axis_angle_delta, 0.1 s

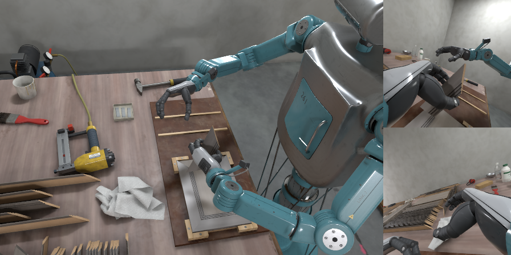R 535 -109 1064, 20 88 -43, 98 -16 12, 66, tips 15 7 125, 21 87 126, 4 87 126. L 433 -7 1000, -42 -79 -44, -80 56 -24, 50, tips 15 -14 124, 21 -79 125, 4 -79 125. Base. Camera 684 663 1784, -19 -69 -70, -98 19 8

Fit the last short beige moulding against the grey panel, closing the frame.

right position: 2.0 -1.8 1.0; rotation: -1.00 -0.05 0.06 8.2; gripper: 6.6; thumb: 0.0 0.0 0.0; index: 0.0 0.0 0.0; middle: 0.0 0.0 0.0
left position: -1.6 -0.8 -1.7; rotation: 0.60 -0.61 -0.52 9.6; gripper: 3.5; thumb: 0.1 -1.3 -0.2; index: 0.0 0.8 -0.1; middle: 0.0 0.4 -0.2
base: 0.0 0.0 0.0
